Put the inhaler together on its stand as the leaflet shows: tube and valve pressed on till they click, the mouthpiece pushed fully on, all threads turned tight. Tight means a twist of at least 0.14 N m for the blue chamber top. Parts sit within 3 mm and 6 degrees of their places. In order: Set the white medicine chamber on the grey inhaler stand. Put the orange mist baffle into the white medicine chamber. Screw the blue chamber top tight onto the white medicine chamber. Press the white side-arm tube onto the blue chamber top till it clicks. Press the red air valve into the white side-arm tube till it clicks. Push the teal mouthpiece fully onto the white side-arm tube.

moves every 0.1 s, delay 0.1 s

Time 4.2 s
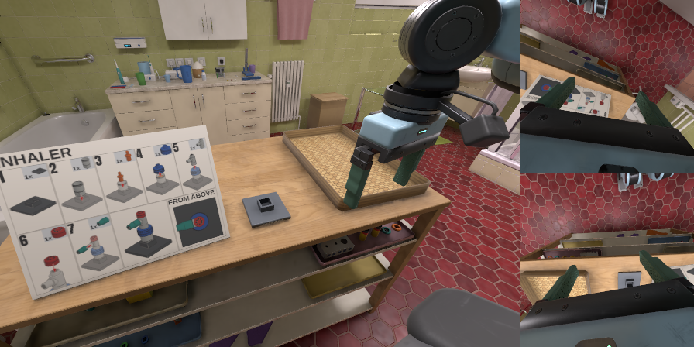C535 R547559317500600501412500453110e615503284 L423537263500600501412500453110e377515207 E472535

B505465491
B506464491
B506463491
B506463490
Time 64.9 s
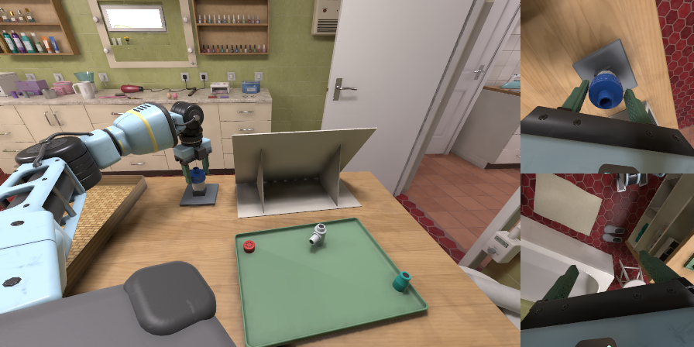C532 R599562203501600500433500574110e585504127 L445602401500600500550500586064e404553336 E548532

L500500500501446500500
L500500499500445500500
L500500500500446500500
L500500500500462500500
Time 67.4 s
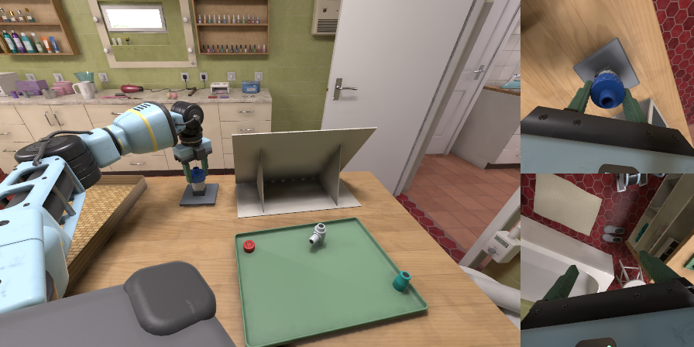C532 R599561203501600500433500574110e585504127 L445602401500600500573501568053e404553336 E548532

L500501501500555499500
L501501502500554499500
L501501502500554500500
L501501502500555500500
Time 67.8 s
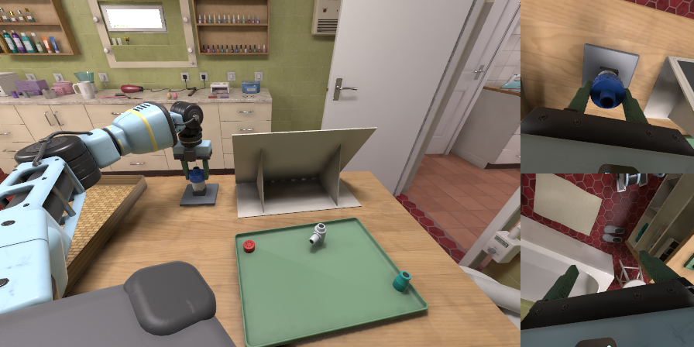C532 R599561203501600500433500574110e585504127 L445602401500600499600500492053e404553336 E548532

L501501501500555499500
L502501501500555499500
L502501501500555499500e498498499
L502501501500555499500
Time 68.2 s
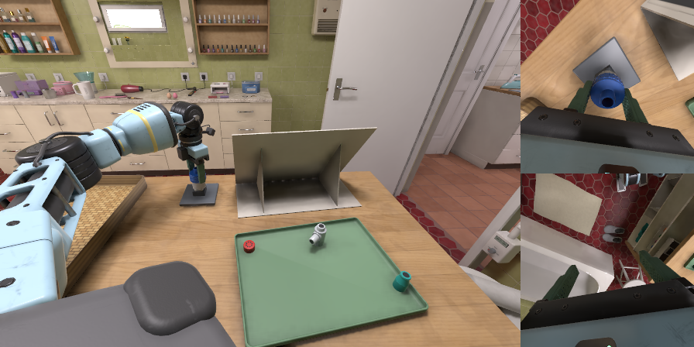C532 R599561203501600500433500574110e585504127 L445602401499600500562500422053e404553336 E548532

L502501501499555499500
L502501500499555499500
L502501500499555499500
L502501500499555499500
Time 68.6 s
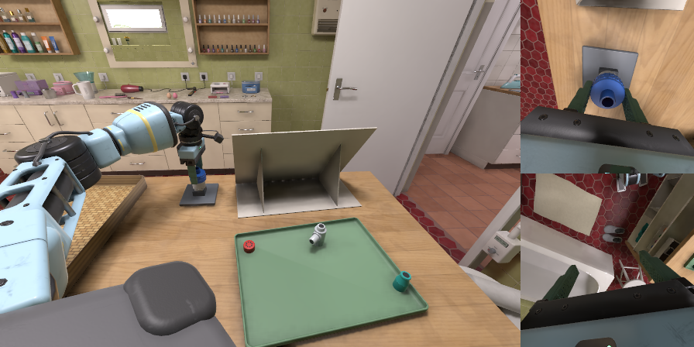C532 R599561203501600500433500574110e585504127 L445602401499600500484500401053e404553335 E548532

L502501500499554499500
L502501500499555499500
L502501499499555499500
L502501499499555499500e499498500
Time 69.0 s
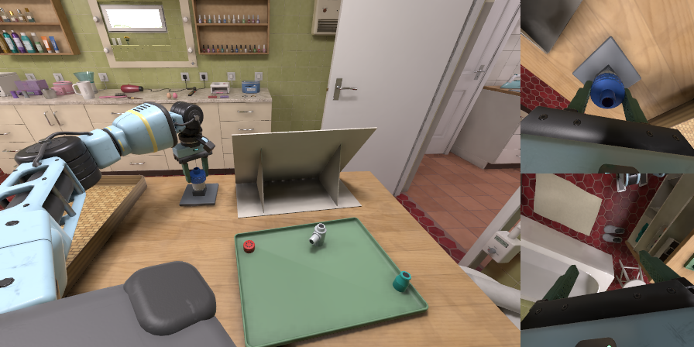C532 R599561203501600500433500574110e585504127 L445602401500600500417500444053e404553335 E548532

L502501500499555499500
L502501500499555500500
L501501499499551500500
L501501499499532500500
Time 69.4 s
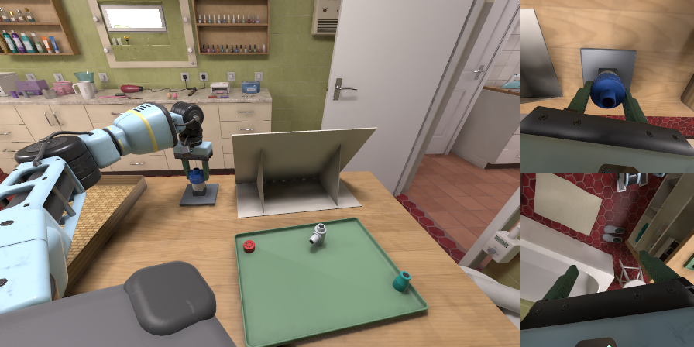C532 R599561203501600500433500574110e585504127 L445602401500600500405500531053e404553335 E548532

hold
hold
hold
L500501500500500500511
hold
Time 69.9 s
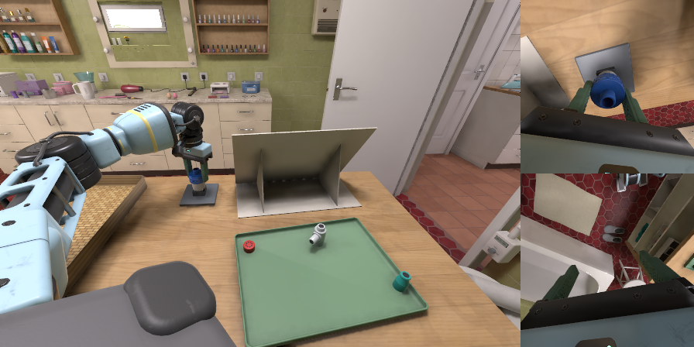C532 R599561203501600500433500574110e585504127 L445602401500600500409500540053e404553336 E548532

hold
hold
L500499500500488499500
L500499500500469500500
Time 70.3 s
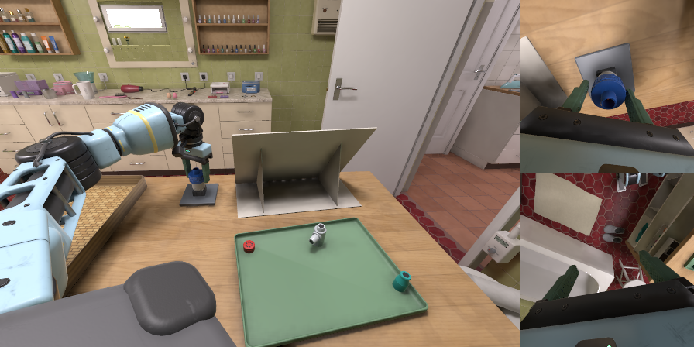C532 R599561203501600500433500574110e585504127 L445602401500600500409499541064e404553335 E548532

L500500500500456500500
L501501500500452500500
L500500500500451500500
L500500500501451500500e499497501
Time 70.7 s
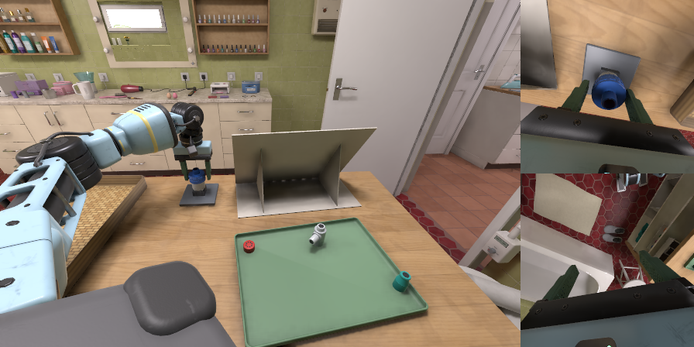C532 R599561203501600500433500574110e585504127 L445602401500600500401500484064e404553336 E548532

L500500500501451500500
L500499500501452500500
L500500500500452500500
L500500500500451500500
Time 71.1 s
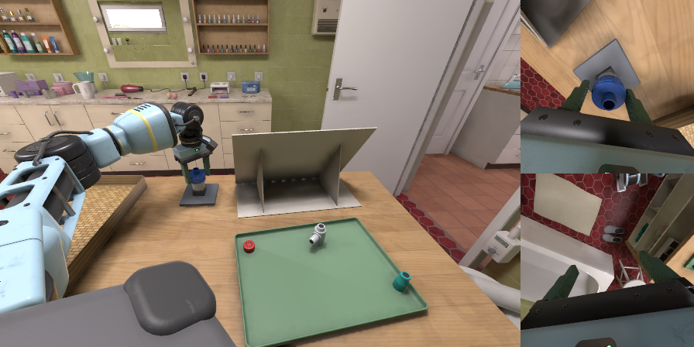C532 R599561203501600500433500574110e585504127 L445602401500600500438500422064e404553336 E548532

L500500500500462500500
L500500500501482500500
hold
L500500500500500500500
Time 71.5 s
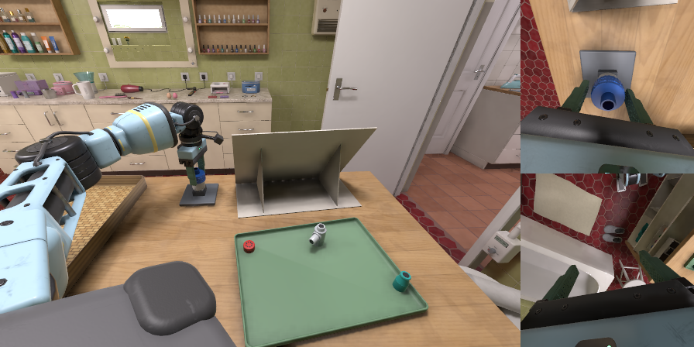C532 R599561203501600500433500574110e585504127 L445602401500600500486500401064e404553335 E548532

L500500500500500500460
L500500500500500500460
L500500500500500500460
L500500500500500500490
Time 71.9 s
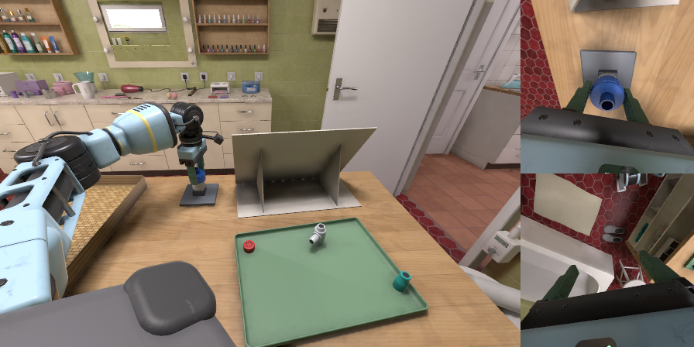C532 R599561203501600500433500574110e585504127 L445602401500600500486500401054e404553335 E548532

L500500500500500500490
L500500500500500500490
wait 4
L500500500499517500500
L500500500499534500500
L500501500500539500500
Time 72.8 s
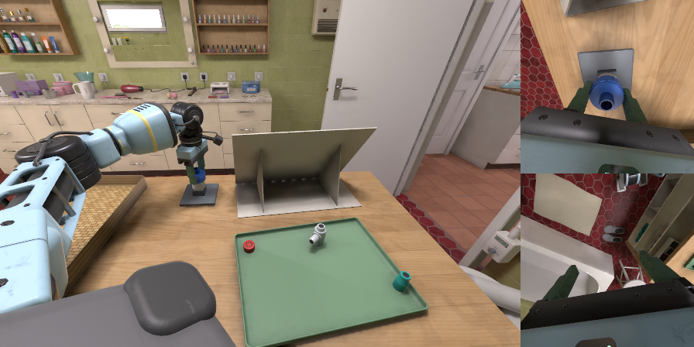C532 R599561203501600500433500574110e585504127 L445602401500600499469500405053e404553336 E548532

L500501500500539500500
L500500500500540500500
L500501501500538500500
L500501501500530500500
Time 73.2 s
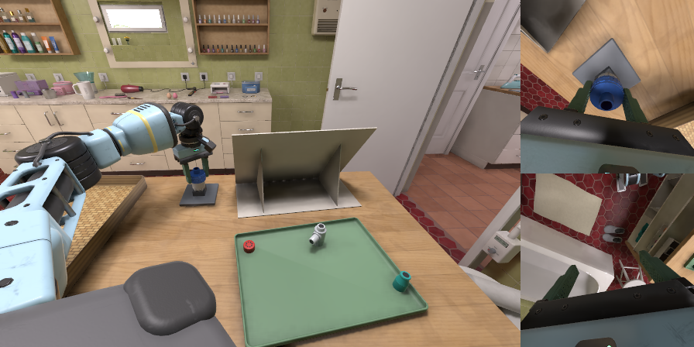C532 R599561203501600500433500574110e585504127 L445602400500600500421500439053e404553335 E548532

L500501501500523500500
L501501501500520500500
L501501501500518500500
L501501501500513500500
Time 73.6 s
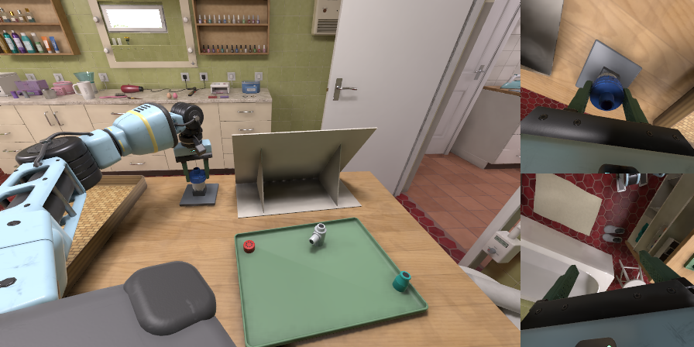C532 R599561203501600500433500574110e585504127 L445602401500600499404500472053e404553336 E548532

L501501501501509500500
L501501501501507500500
L501501501500507500500
L501501501500507500500
